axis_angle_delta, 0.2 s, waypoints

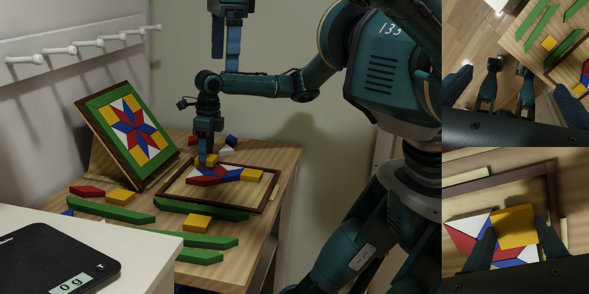R 355 -422 55, 0 0 -100, -47 -88 0, 53. L 415 38 415, 0 0 -100, 0 -100 0, 110. Base. Camera 597 877 567, -20 -92 -35, -98 20 4

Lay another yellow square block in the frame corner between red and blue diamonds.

right position: -0.1 0.0 -0.6; gripper: 5.0
base: 0.0 0.0 0.0
